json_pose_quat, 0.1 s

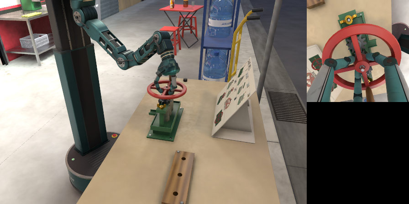R 635 52 193, -3 1 -100, -96 29 3, 38, tips 0 -18 151, 28 16 153, -27 16 153. Base. Camera 1319 -732 719, -62 61 -49, 72 70 -2
{"arm": {"position": [0.635, 0.052, 0.193], "rotation": [0.012, 0.595, -0.803, -0.012], "gripper": 0.038, "thumb": [0.000, -0.018, 0.151], "index": [0.028, 0.016, 0.153], "middle": [-0.027, 0.016, 0.153]}, "base": [0.000, 0.000, 0.000]}

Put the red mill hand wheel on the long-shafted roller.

{"arm": {"position": [0.634, 0.052, 0.191], "rotation": [0.013, 0.595, -0.803, -0.013], "gripper": 0.040, "thumb": [0.000, -0.020, 0.150], "index": [0.029, 0.017, 0.152], "middle": [-0.027, 0.016, 0.152]}}
